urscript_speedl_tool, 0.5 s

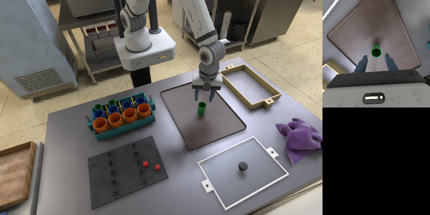R 151 541 501, 0 100 0, -99 0 16, 52. Base. Camera 649, -5 76 65, 100 7 0

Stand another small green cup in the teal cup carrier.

speedl(in_tool([0.001, 0.000, 0.049, 0.00, 0.00, 0.00]), a=5)
rq_move(136)
set_base([0.000, 0.000, 0.000])
